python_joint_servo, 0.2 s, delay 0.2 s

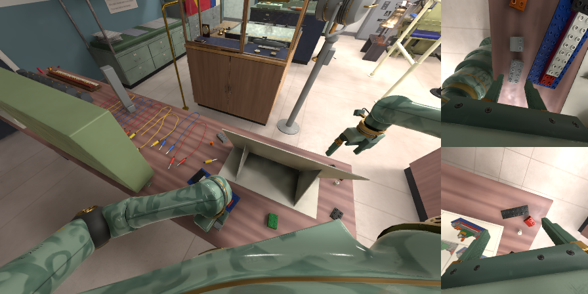R joints 16 87 -31 88 112 -83 33, 354 -582 132, 0 0 -100, -15 -99 0, 110. L joints 45 8 -83 115 94 -136 8, 244 -23 77, -1 1 -100, 66 -75 -1, 45. Torso joints 384. Base. Camera 124 -18 614, 60 -14 -79, -23 -97 0
right.servo_j([0.282, 1.519, -0.536, 1.544, 1.947, -1.453, 0.571])
right.gripper.move(0.110)
left.servo_j([0.780, 0.148, -1.454, 1.999, 1.641, -2.371, 0.140])
left.gripper.move(0.045)
torso.move(0.384)
base.move(0.000, 0.000, 0.000)

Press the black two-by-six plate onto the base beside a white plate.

right.servo_j([0.261, 1.457, -0.554, 1.495, 1.882, -1.400, 0.535])
